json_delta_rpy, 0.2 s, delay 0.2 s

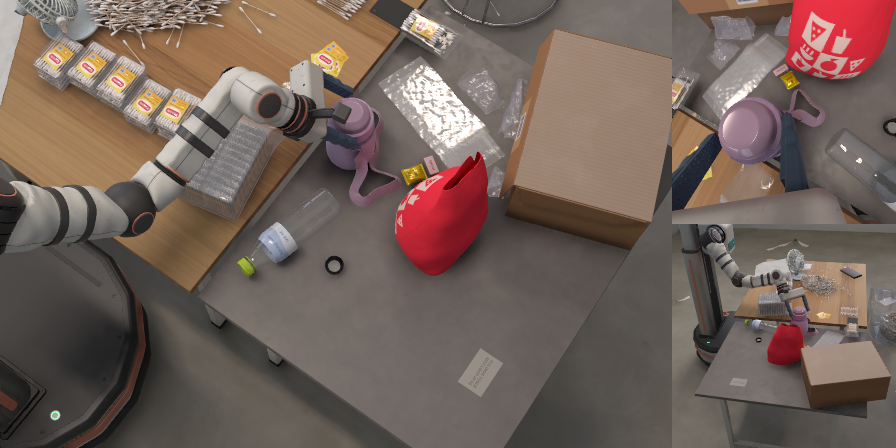R 564 -427 91, 42 -52 -74, -78 -63 0, 88. Camera -73 -859 1602, 31 22 -93, 58 -81 0

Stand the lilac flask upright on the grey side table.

{"arm": {"position": {"x": 0.4, "y": 0.0, "z": 0.0}, "grip": 0.68}}
